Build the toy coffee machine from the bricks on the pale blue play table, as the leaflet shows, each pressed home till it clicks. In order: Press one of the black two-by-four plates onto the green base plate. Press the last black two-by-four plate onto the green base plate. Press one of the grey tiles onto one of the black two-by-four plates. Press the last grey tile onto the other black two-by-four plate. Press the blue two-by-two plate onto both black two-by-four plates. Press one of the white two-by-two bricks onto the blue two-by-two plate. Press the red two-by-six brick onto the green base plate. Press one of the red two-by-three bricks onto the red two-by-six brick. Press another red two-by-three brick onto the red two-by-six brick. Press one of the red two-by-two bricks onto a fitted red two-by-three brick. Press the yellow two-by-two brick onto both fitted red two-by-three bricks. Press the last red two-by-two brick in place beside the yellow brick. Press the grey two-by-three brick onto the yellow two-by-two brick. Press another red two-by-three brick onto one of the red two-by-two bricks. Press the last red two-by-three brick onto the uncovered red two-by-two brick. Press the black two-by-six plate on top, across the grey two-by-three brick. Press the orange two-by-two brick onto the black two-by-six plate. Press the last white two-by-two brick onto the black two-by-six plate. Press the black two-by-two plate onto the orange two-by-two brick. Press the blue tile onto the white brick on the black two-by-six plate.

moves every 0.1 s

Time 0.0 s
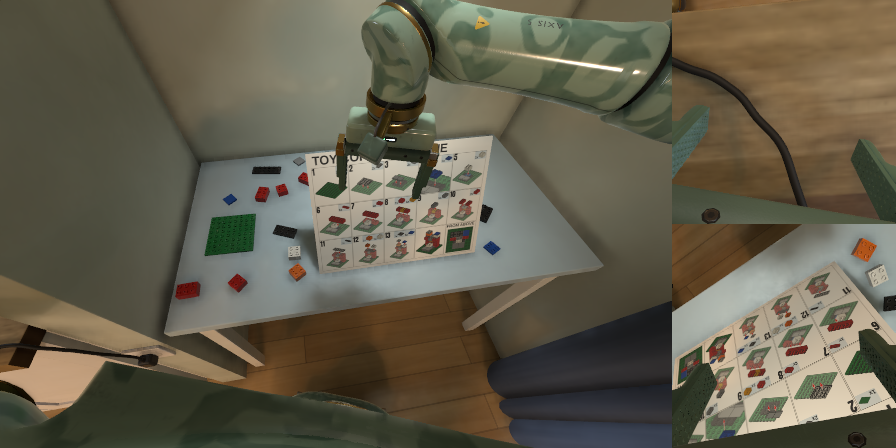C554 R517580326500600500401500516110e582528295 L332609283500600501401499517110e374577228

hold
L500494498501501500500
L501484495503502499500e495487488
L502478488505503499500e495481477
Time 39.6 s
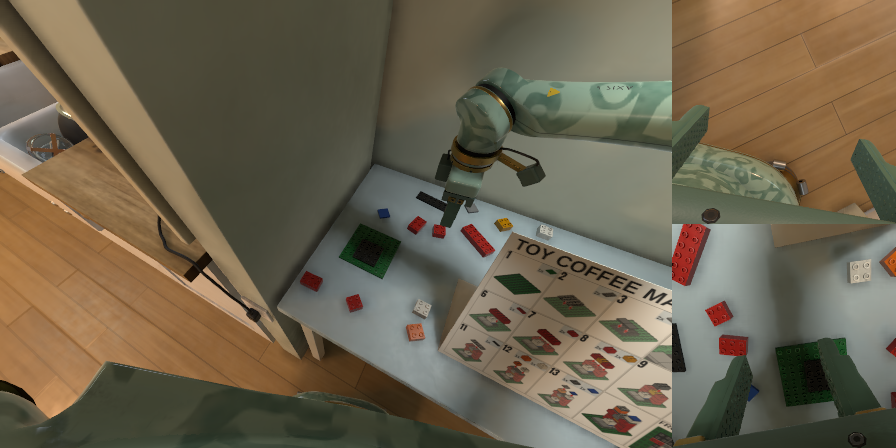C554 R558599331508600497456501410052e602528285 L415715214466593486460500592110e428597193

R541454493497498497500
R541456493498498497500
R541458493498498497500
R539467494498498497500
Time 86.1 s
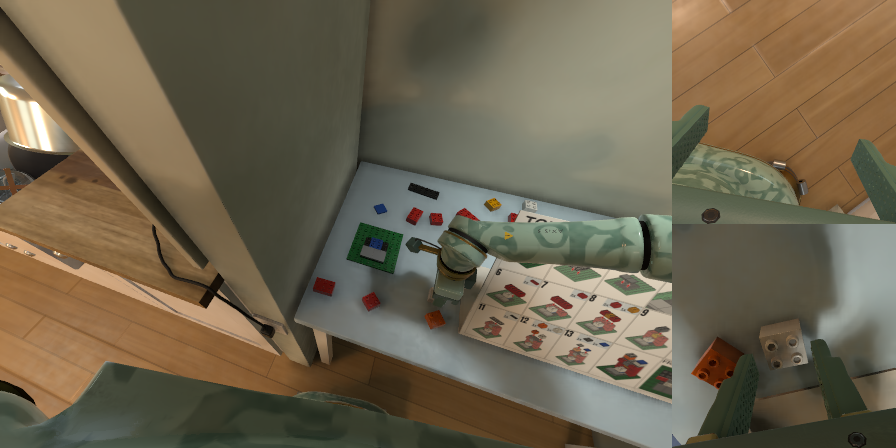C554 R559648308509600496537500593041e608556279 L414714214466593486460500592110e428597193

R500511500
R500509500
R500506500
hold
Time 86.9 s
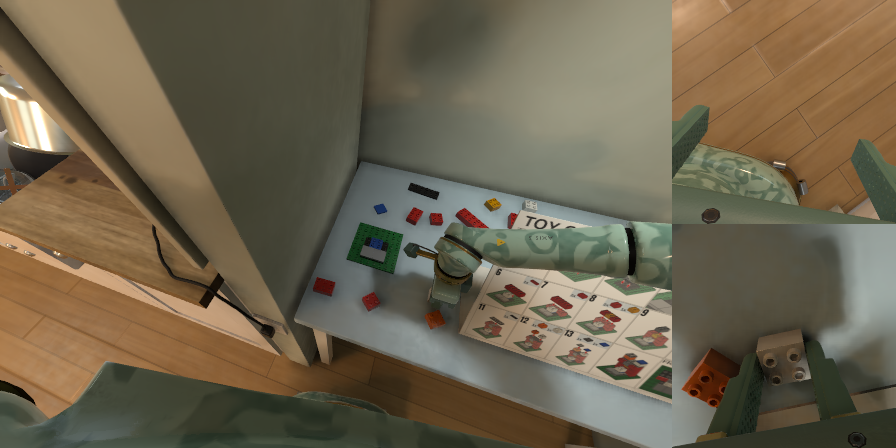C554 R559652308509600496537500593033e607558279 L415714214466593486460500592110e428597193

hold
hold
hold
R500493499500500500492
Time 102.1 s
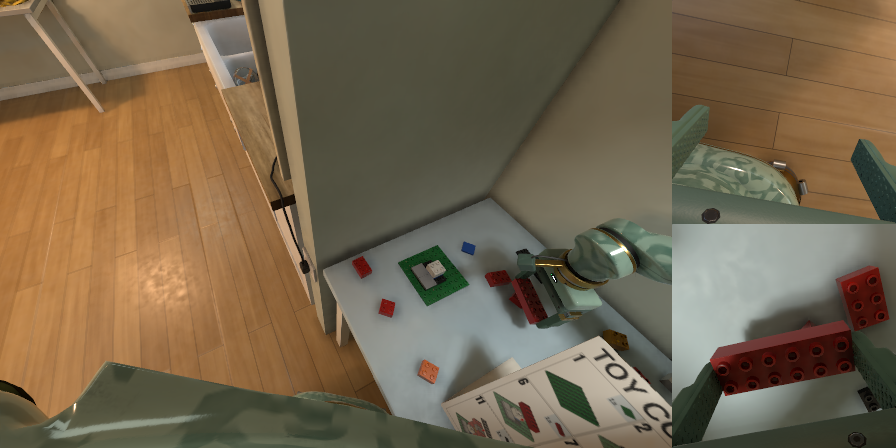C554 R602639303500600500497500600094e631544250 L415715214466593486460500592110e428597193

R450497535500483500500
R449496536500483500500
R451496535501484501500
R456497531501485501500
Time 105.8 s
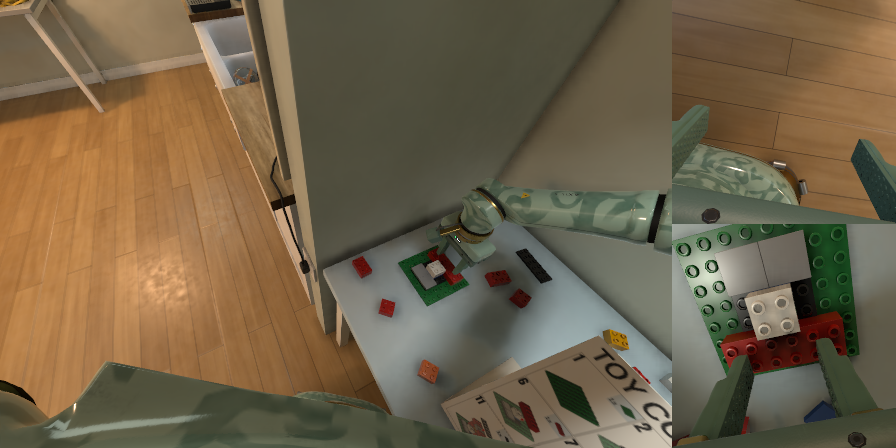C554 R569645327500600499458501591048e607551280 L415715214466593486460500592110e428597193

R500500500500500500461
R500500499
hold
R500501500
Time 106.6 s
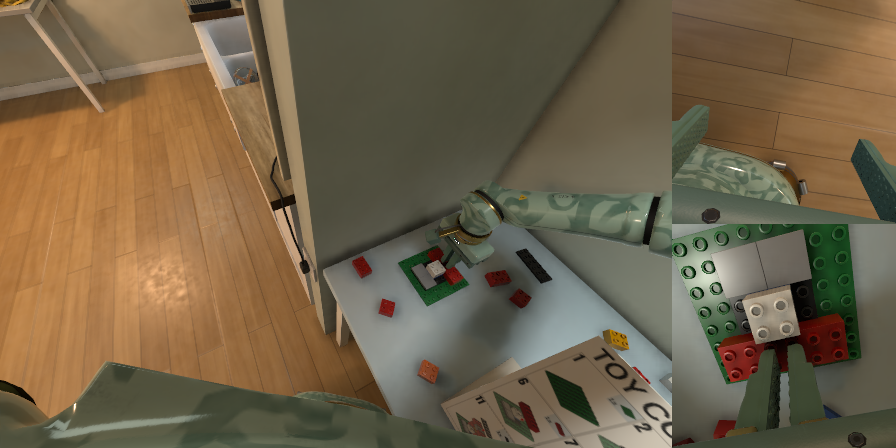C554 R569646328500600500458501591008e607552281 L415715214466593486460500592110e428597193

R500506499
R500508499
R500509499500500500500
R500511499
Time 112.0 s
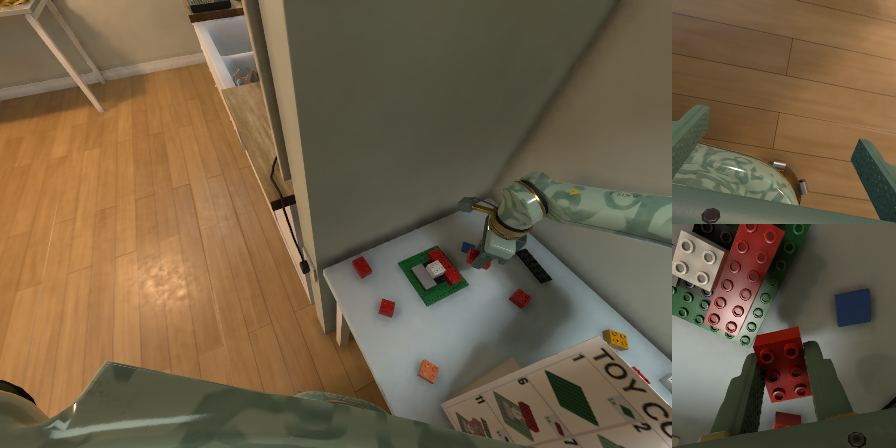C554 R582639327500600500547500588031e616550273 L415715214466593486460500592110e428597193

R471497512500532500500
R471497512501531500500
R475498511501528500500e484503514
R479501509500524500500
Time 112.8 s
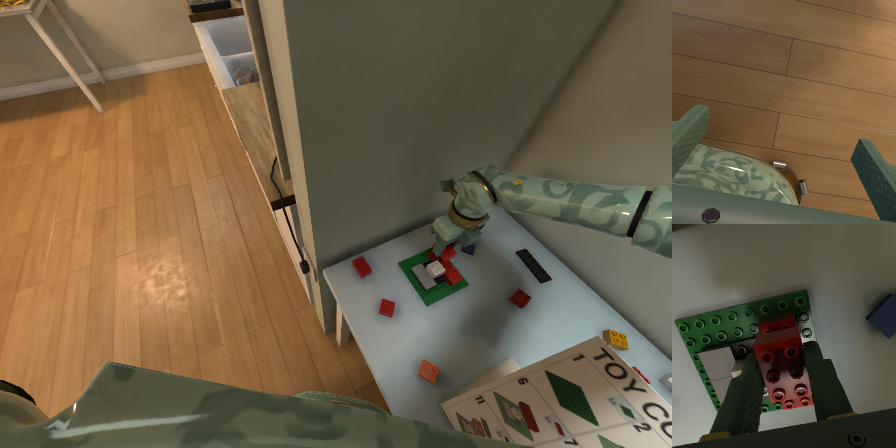C554 R565641334500600500591500542031e605554282 L415715214466593486460500592110e428597193

hold
hold
hold
R500503499
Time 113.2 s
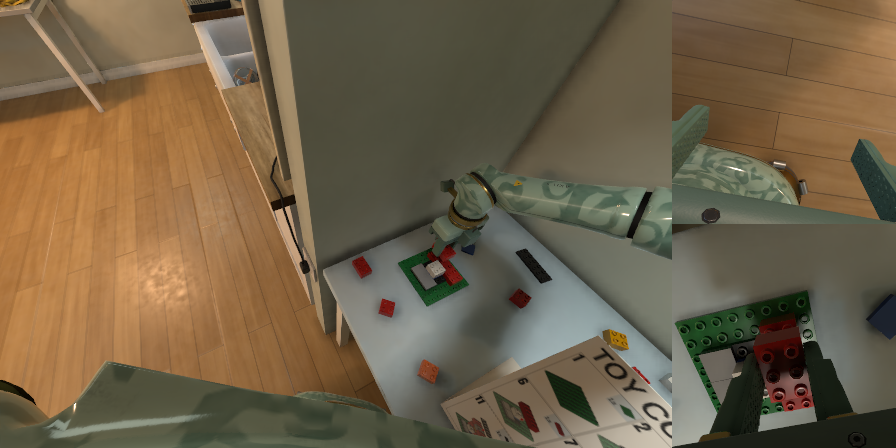C554 R565641334500600501591500542031e605555281 L415715214466593486460500592110e428597193

R500506498
R500508498
R500509499
R499507499
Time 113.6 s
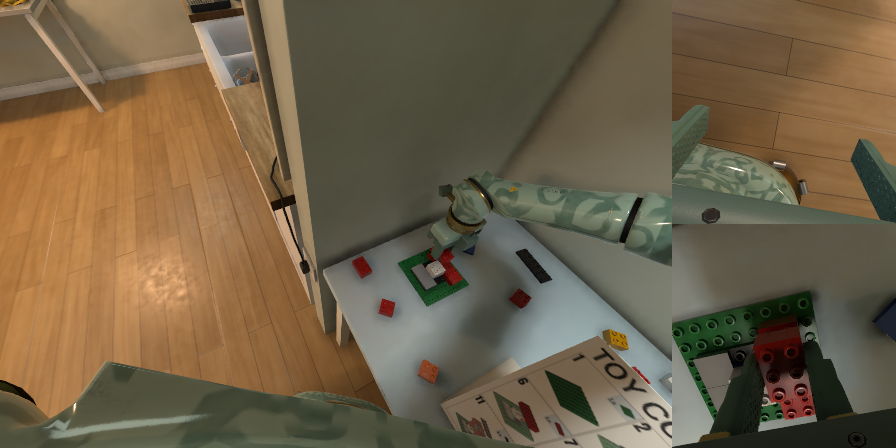C554 R565645333500600500591500542031e604556281 L415715214466593486460500592110e428597193

R499503499
R499502499
R500503500
R500504500
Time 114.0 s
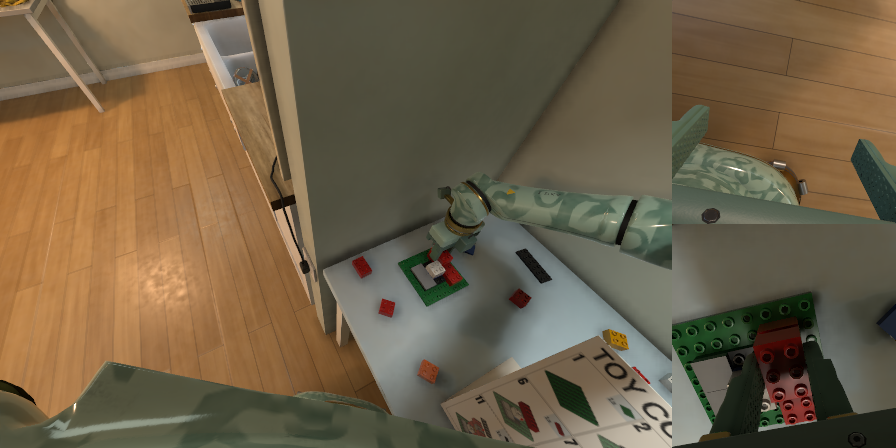C554 R565646333500600501591500542031e604557281 L415715214466593486460500592110e428597193

R500503500
R500504499
R500505499
R500507499
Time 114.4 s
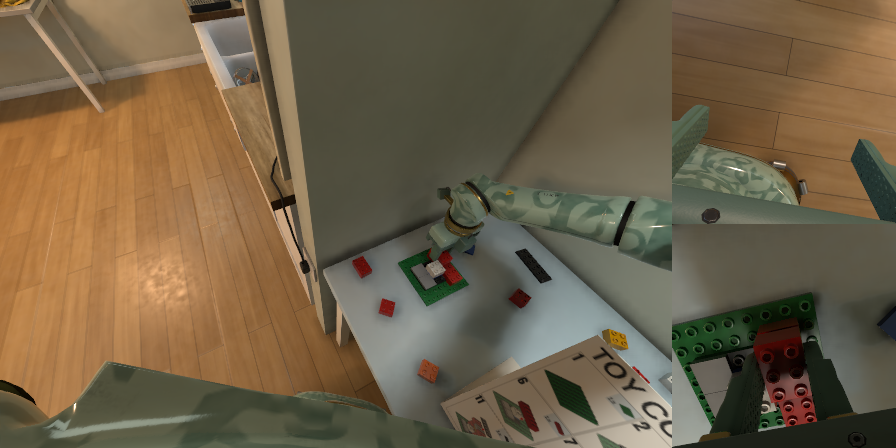C554 R565646334500600501591500542031e603558282 L415715215466593486460499592110e428597194

R500508499499500500500
R500509499
R500509499
hold
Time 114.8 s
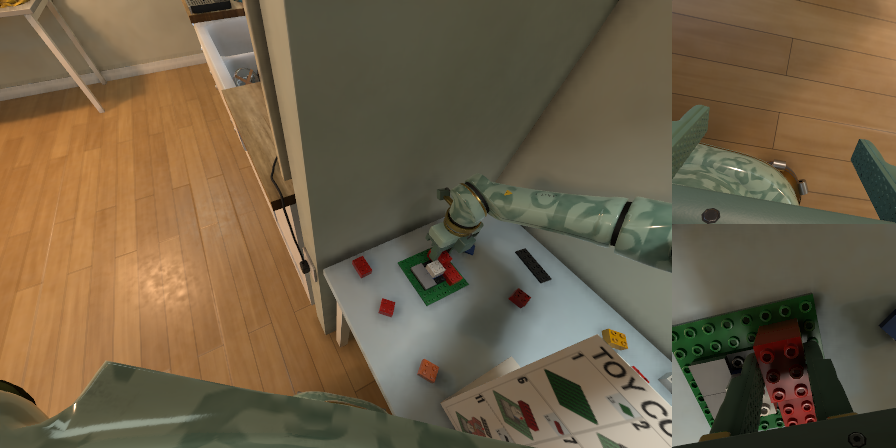C554 R565647334500600500591500542031e603559282 L415715215467593486460499592110e428597194

hold
R500504499
R500500499
R500499499
R500499499500500500510
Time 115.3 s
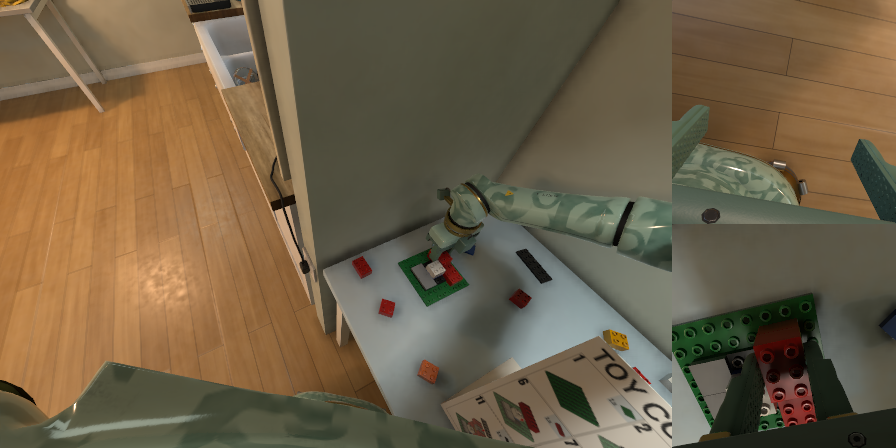C554 R565647333500600500591500542031e603558281 L414715214466593486460500592110e428597193

R500499500500500500508
hold
R500500500
R500498500
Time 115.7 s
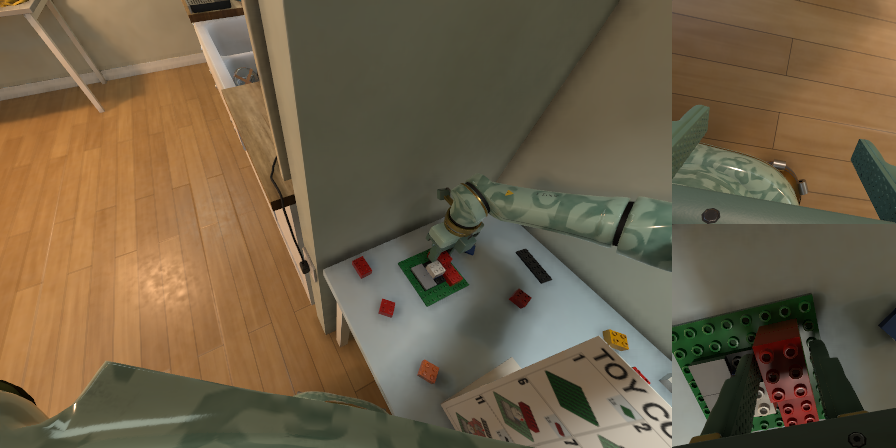C554 R565647333500600500591500542039e603558281 L415715214466593486460500592110e428597193

R500487500
R499477499500498500500
R497474495500490500500
R494477491499482500513
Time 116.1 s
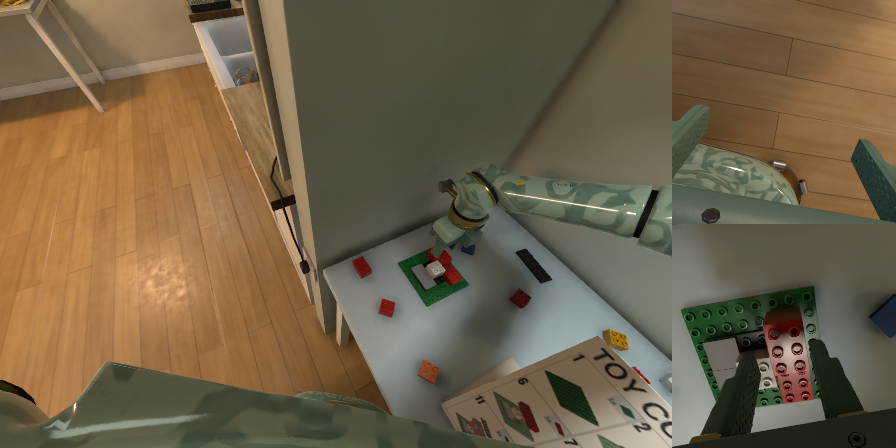C554 R564638332500600500586500550039e606553281 L415715214466593486460500592110e428597193

R490484490499474499500
R488492491499470499500
R486497493499467499500
R486499494499467500500
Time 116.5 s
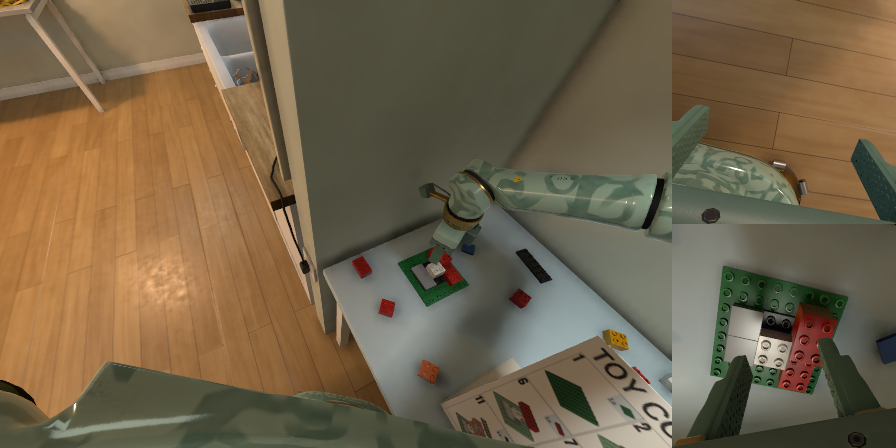C554 R559635329502600500557499582052e605549283 L415715214466593486460500592110e428597193

R484500495499467500500
R484501495499468499500
R484502496499468499500
R484503496500467499500
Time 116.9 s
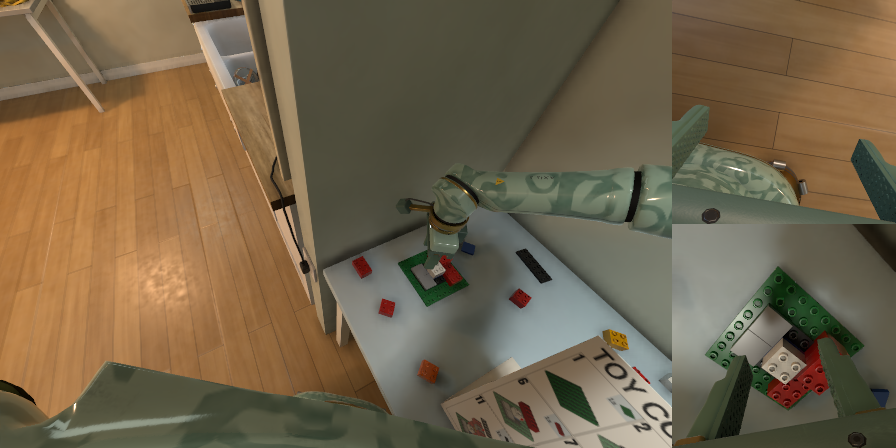C554 R553636327503600500512500599052e601547286 L415715214466593486460500592110e428597193

R484502497500467499500
R484502497500468499500
R484502497500468499500
R484503497500467499500
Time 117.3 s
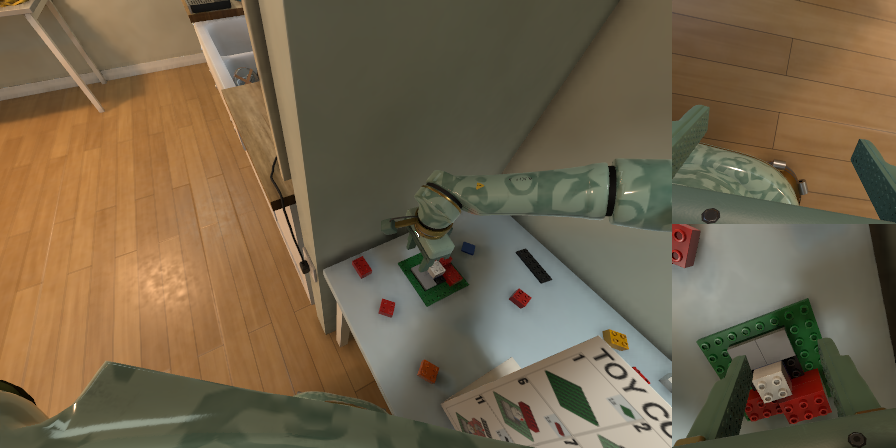C554 R546637325505600502465500594052e596546289 L415715214466593486460500592110e428597193

R483502497500467499500
R483501497500468499500
R483501497501468500500
R484501497501467500500
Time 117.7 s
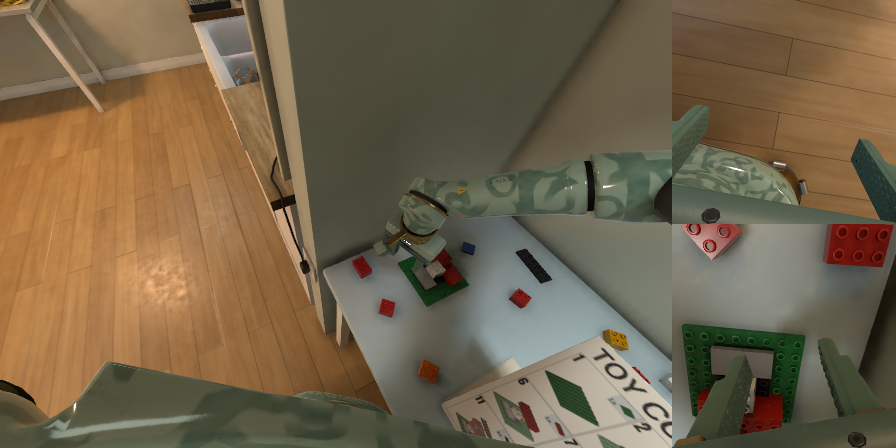C554 R539638324504600505426500567052e591544292 L415715214466593486460500592110e428597193

R483501497501467500500
R482501498501468499500
R482501499501468499500
R481501500501467500500
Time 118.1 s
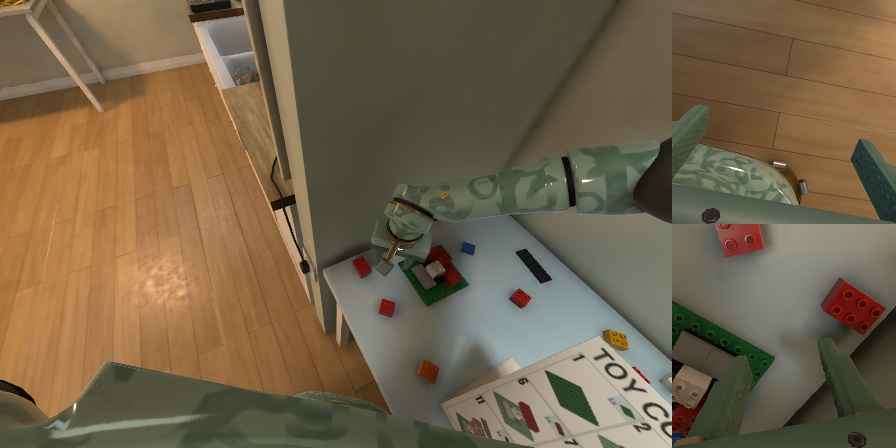C554 R531638324502600508403500525052e585543294 L415715214466593486460500592110e428597193

R480502501500467500500
R479503503500468500500
R477504505501468500500
R477506506501468501500
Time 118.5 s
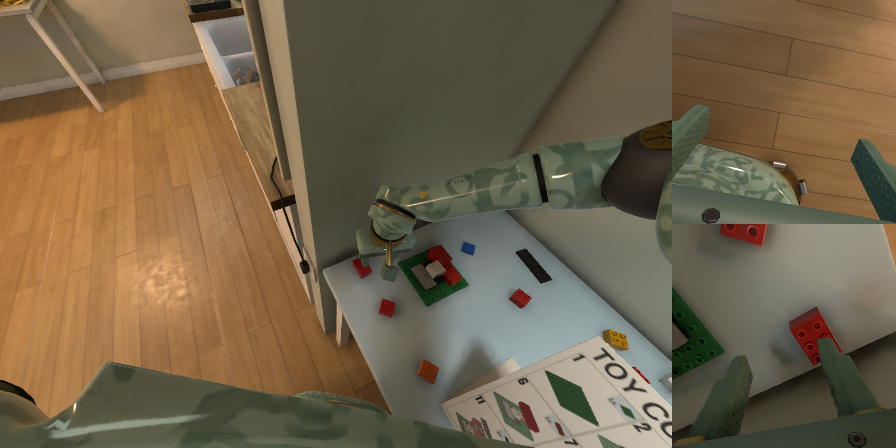C554 R522640325498600509402500478052e578543297 L415715214466593486460500592110e428597193

R480509507501472501500
R484512506501479500500
R491516504501488500500
R496517501
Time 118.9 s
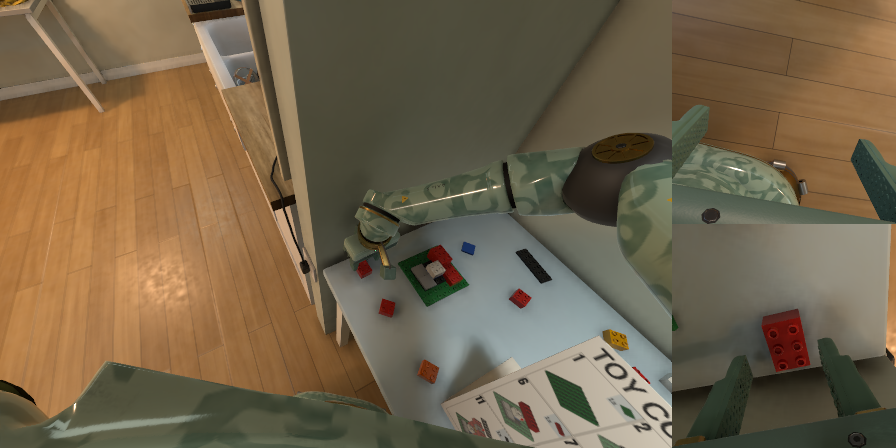C554 R517646327496600509411500454052e571547298 L415715214467593486460500592110e428597193

R500511500
R500504500
hold
hold
R499505499
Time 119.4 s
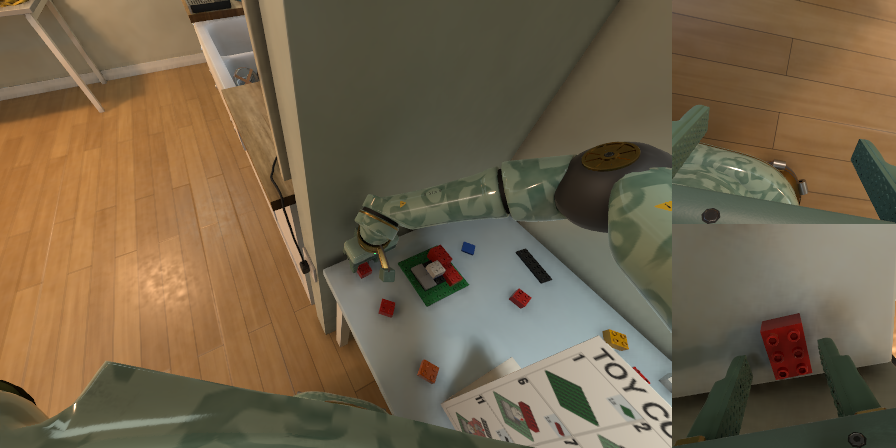C554 R517648327495599509411500454052e571549297 L415715214466593486460500592110e428597193

R498511499
R498512499
R499509499
R500506500
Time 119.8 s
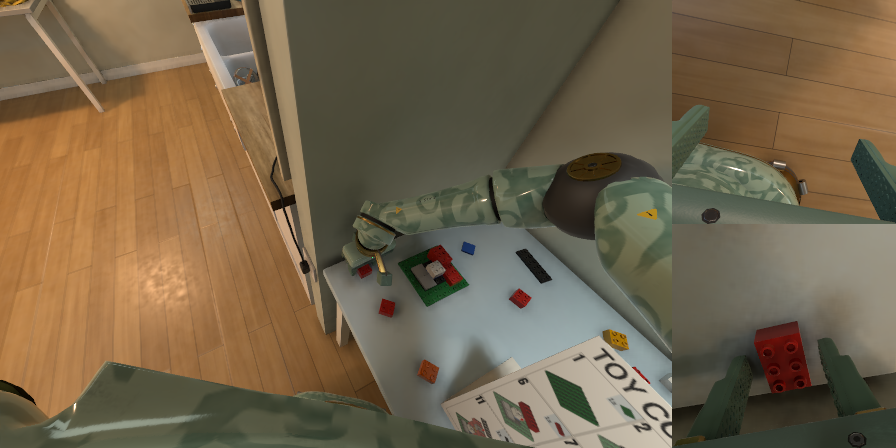C554 R516652327495600509411500454052e569552297 L415715214466593486460500592110e428597193

hold
hold
R500500500
R501500500500500500492
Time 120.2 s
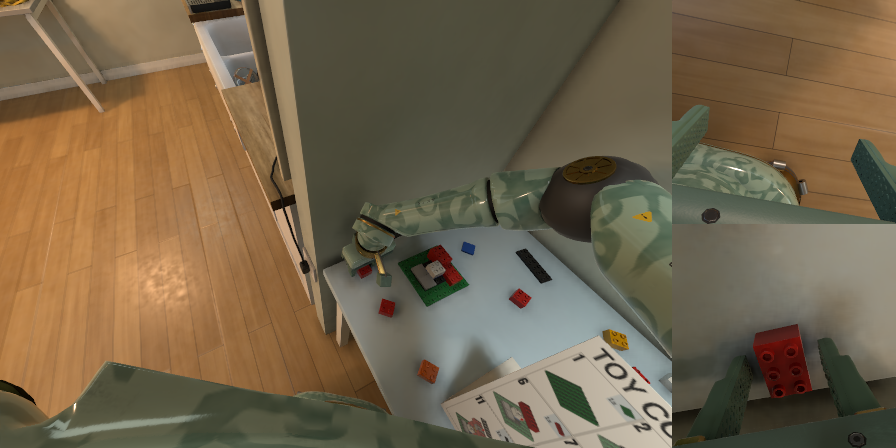C554 R516653327495599509411500454052e569553297 L415715214466593486460500592110e428597193

hold
R500500500500500500492
hold
R500499499500500500492
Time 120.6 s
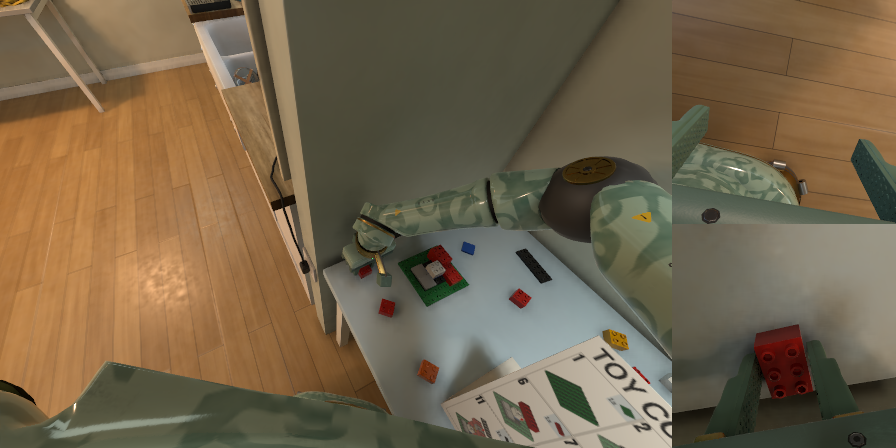C554 R516653327495600509411500454035e569553297 L415715214466593486460500592110e428597193

hold
R500500500500500500492
R500500500
hold
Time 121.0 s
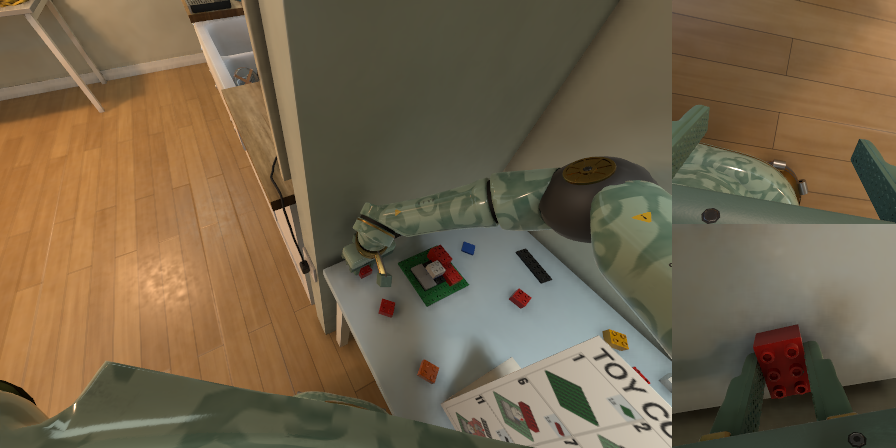C554 R516653327495600509411500454030e569553297 L415715214466593486460500592110e428597193

hold
R500493500
R502486500
R509476499
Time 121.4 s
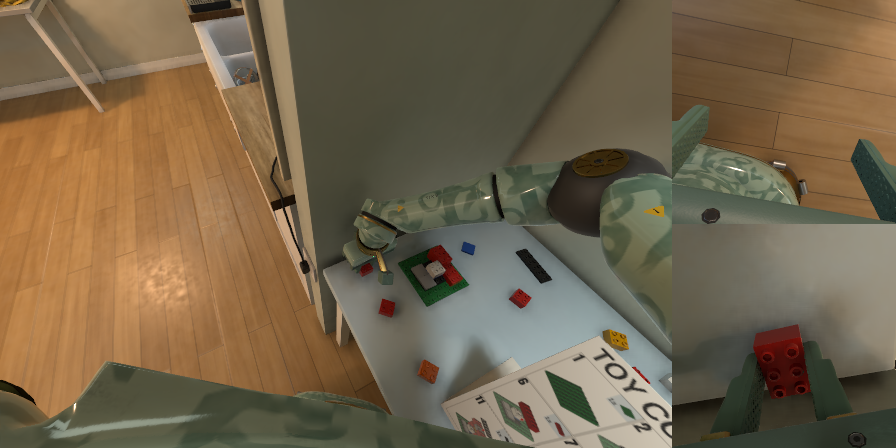C554 R517649327495599509411500454030e570551297 L415715214466593486460500592110e428597193

R520470497
R537471495500501500500
R551477494
R558485493499502500500
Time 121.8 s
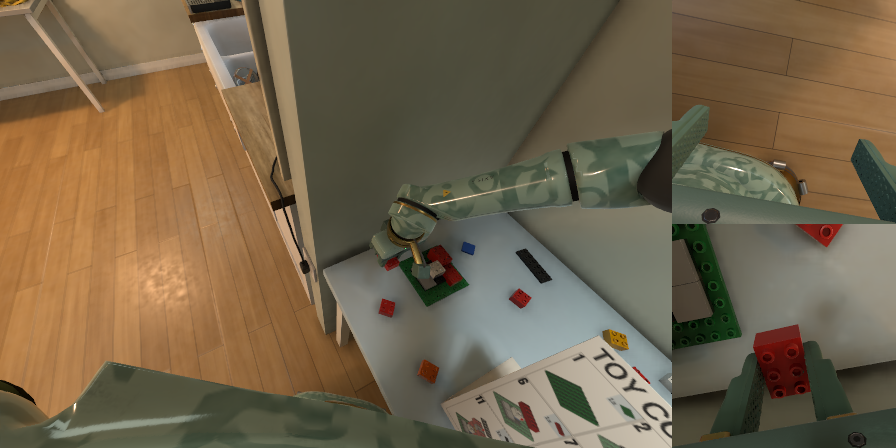C554 R533638325495599510411500455030e584540295 L415715214466593486460500592110e428597193

R561492492
R562496492
R560497492500501499500
R553499492500502499500
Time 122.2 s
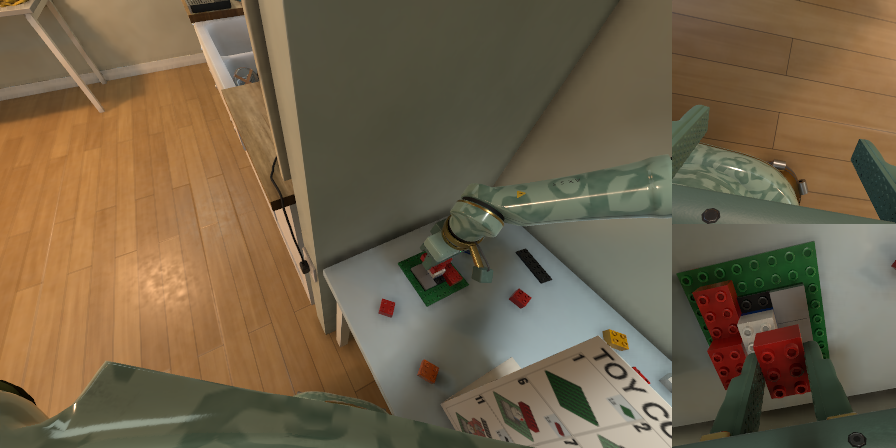C554 R558636322496599509410500457030e603535285 L414715214466593486460499592110e428597193

R544500493
R533505495499501500500
R521509497
R511507499
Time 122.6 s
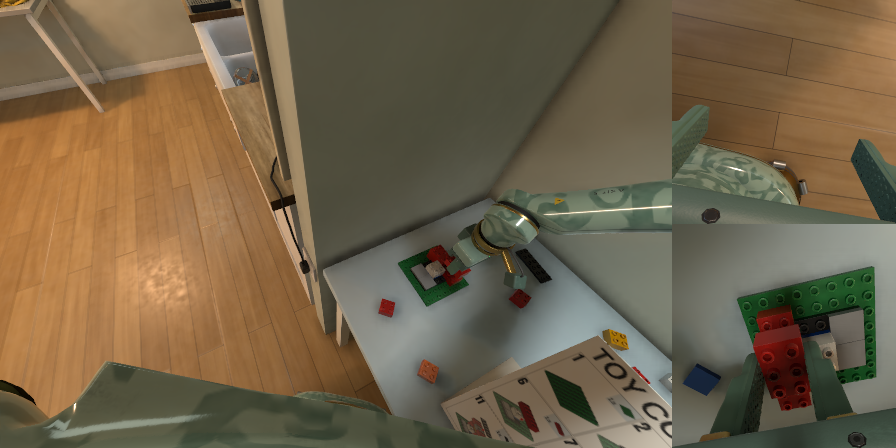C554 R571639320496600508409500458030e611535279 L414715214466593486460500592110e428597193

hold
hold
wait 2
R499503502
R499506503
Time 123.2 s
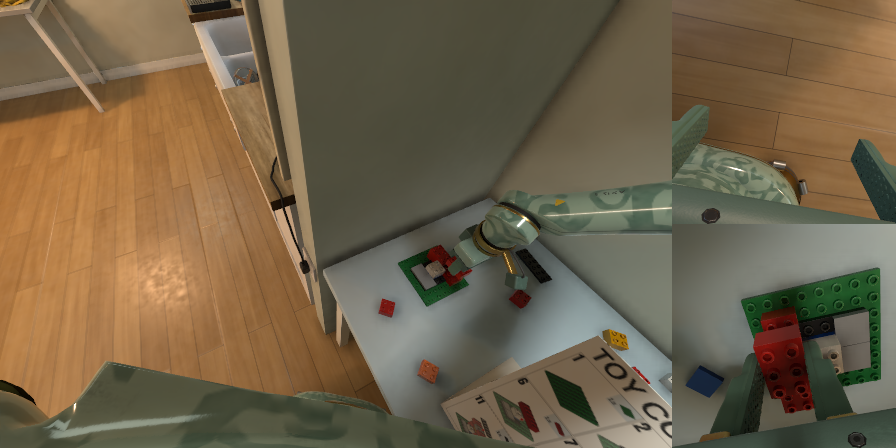C554 R571639321496600509409500458030e611536279 L415715214466593486460500592110e428597193

R500508502
R500509501501500500500
R499510500
R498509500
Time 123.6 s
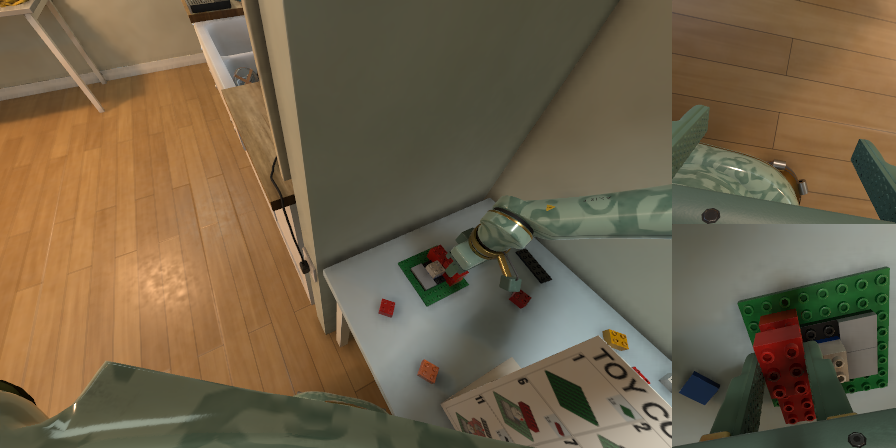C554 R571643321496599509409500458030e610539280 L415715214466593486460500592110e428597193

R499506501
R500505500
R500504500
R500504499
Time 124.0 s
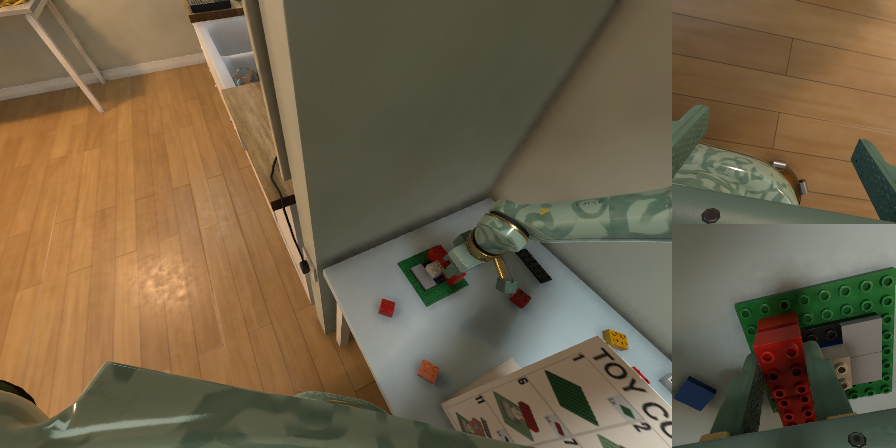C554 R570645322495599510409500458030e610540280 L415715215466593486460500592110e428597193

R500505499
R500507499
R500508499
R500510499
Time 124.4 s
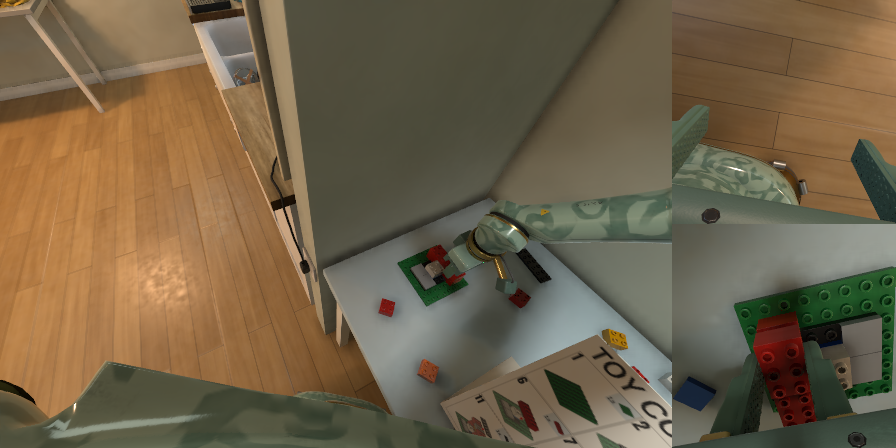C554 R570645322495599510409500458030e610541280 L415715215466593486460499592110e428597194

R501512499
R501510500
hold
hold
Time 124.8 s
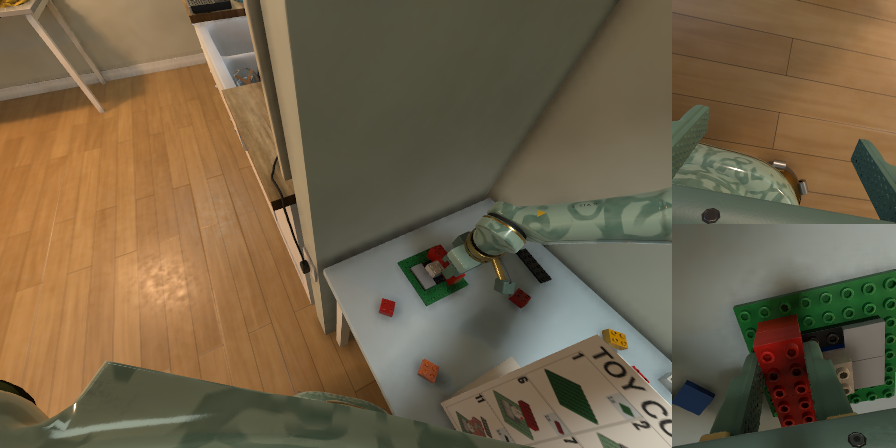C554 R571647322496599509409500458030e609541281 L415715215467593486460499592110e428597194

hold
R500504500
R500500500
hold
R500499500500500500510
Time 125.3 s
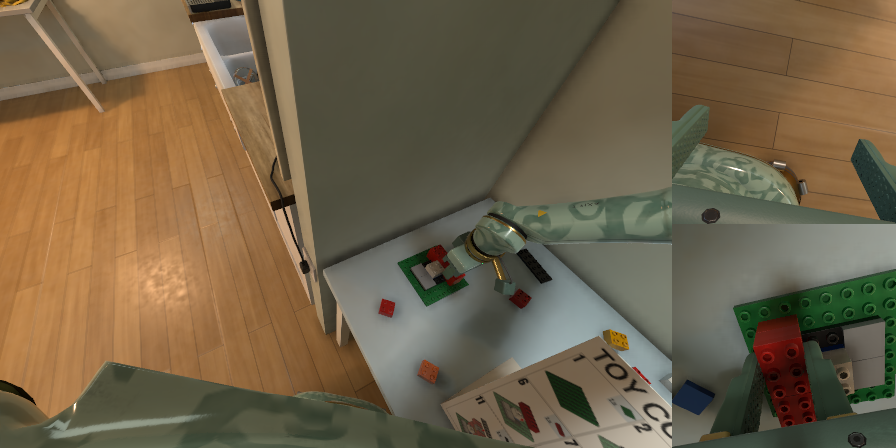C554 R570646321496599509409500458030e609541280 L414715214466593486460500592110e428597193

R500499499500500500508
hold
hold
R500498500
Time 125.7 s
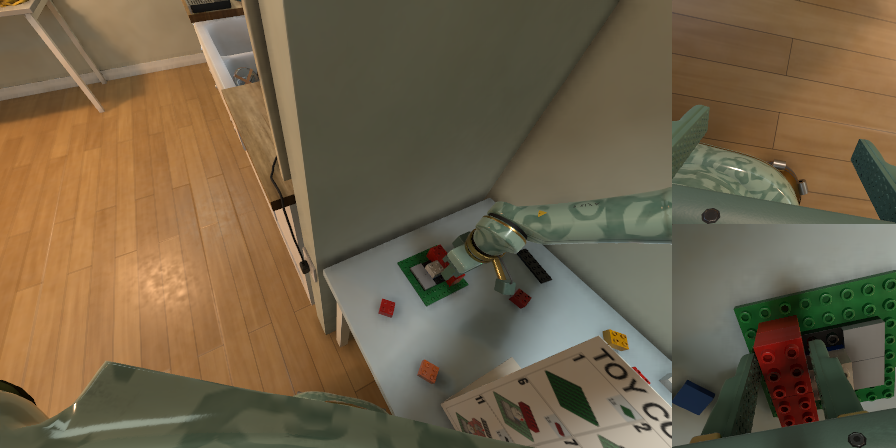C554 R570646321496599509409500458038e609541280 L415715214466593486460500592110e428597193

R500488500
R499477499500501500513
R491472496499505500500
R480475491498511499500e501492499
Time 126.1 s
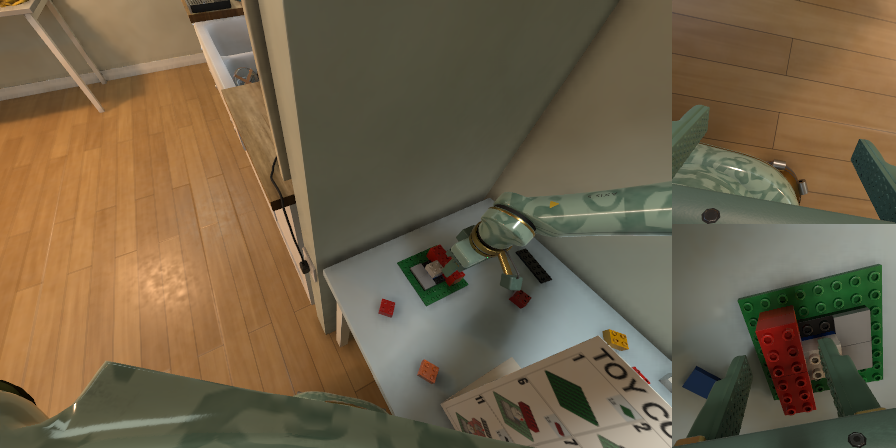C554 R569639321496600509408500460051e611536279 L414715215466593486460499592110e428597193

R466487485497519499500e493503506
R456500479497525499500
R450505476497527499500
R448506475496528500500
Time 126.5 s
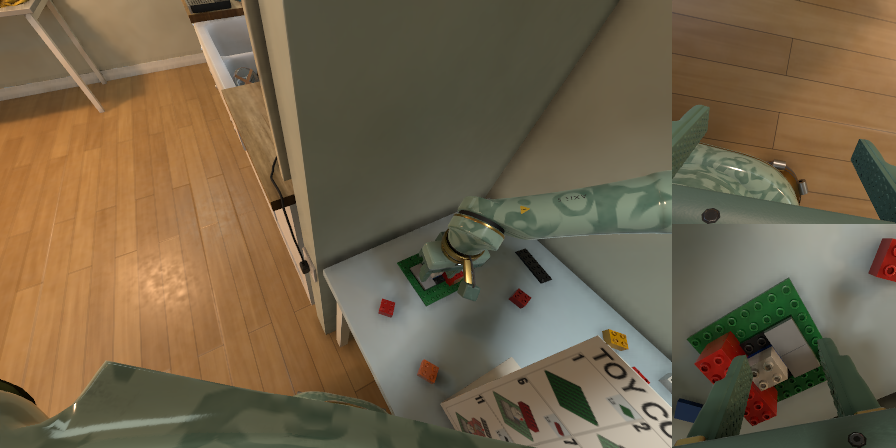C554 R552637313500600506400501492051e604539284 L415715214466593486460500592110e428597193

R448507476496527501500
R450509477497525501500
R460513481498520501500
R472518486499514501500
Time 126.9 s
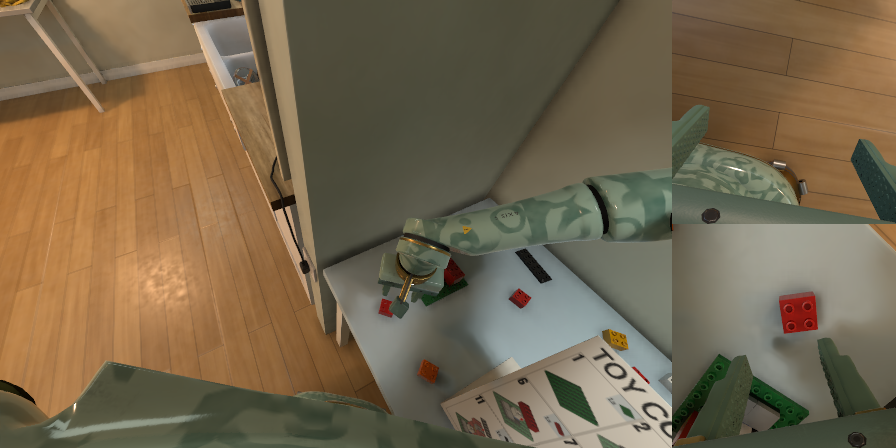C554 R532641304501600501404500527051e592547291 L415715214466593486460500592110e428597193

R487521493499507501500
R496520497
R500513499500500500500
hold
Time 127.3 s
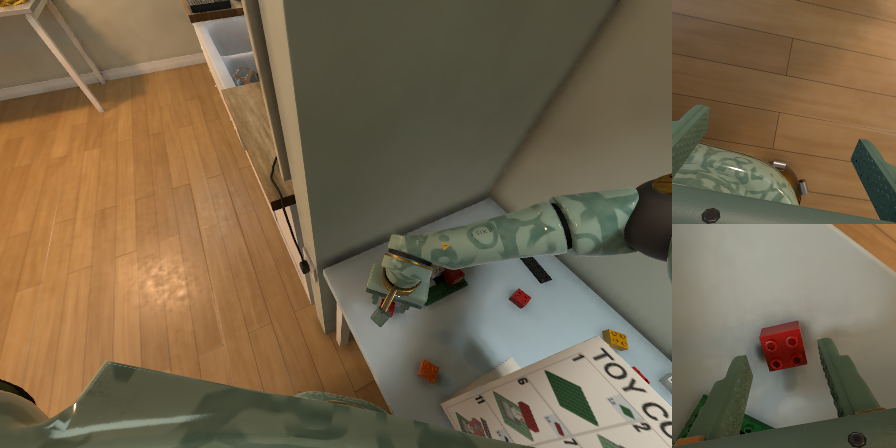C554 R529648302500600500406500533051e588554291 L415715214466593486460500592110e428597193

hold
hold
R500505500
R500510500
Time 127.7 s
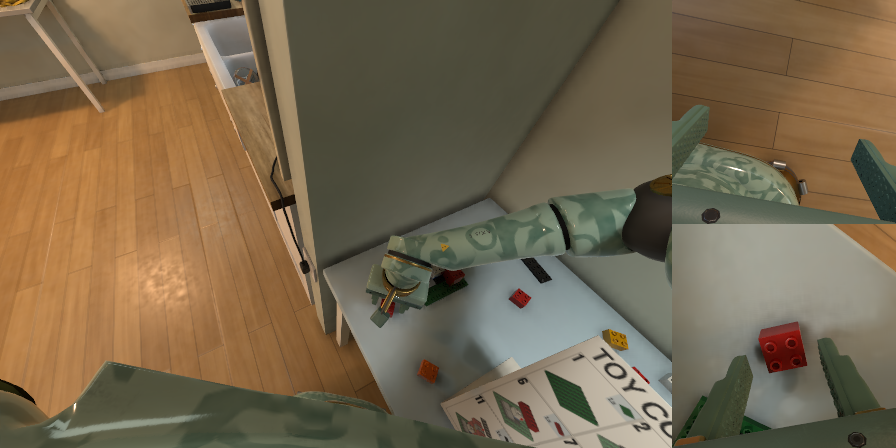C554 R529649302500600500406500533051e588555291 L415715214466593486460500592110e428597193

R500511499
R500508500
R500505500
R500502500
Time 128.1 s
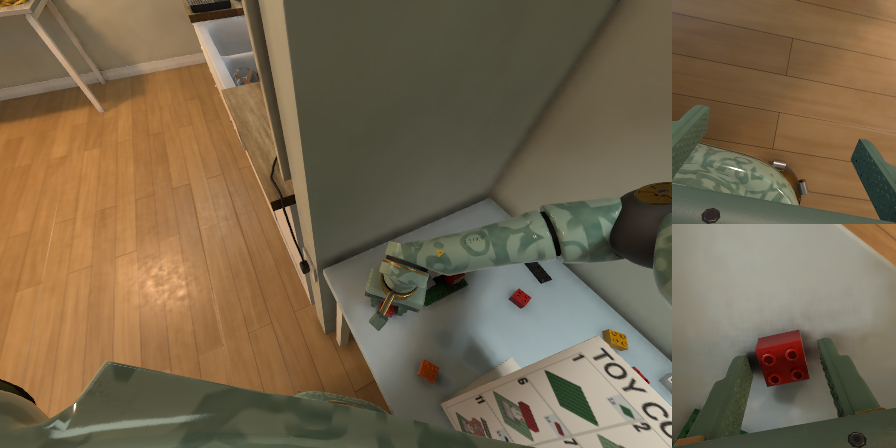C554 R529653302500600500405500533051e587557291 L415715214466593486460500592110e428597193

hold
R500500500500500500492
hold
hold
